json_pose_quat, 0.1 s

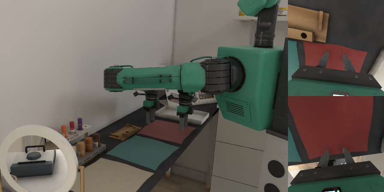R 408 66 44, 0 0 -100, 48 -88 0, 46. L 579 157 42, 0 -1 -100, 48 -88 1, 46. Base. Camera -581 1009 567, 79 -55 -26, -56 -83 3
{"right": {"position": [0.408, 0.066, 0.044], "rotation": [0.002, -0.968, -0.250, -0.003], "gripper": 0.046}, "left": {"position": [0.579, 0.157, 0.042], "rotation": [0.003, 0.970, 0.245, 0.000], "gripper": 0.046}, "base": [0.000, 0.000, 0.000]}

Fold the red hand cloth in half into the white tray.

{"right": {"position": [0.406, 0.064, 0.029], "rotation": [-0.001, -0.968, -0.250, -0.005]}, "left": {"position": [0.579, 0.157, 0.030]}}
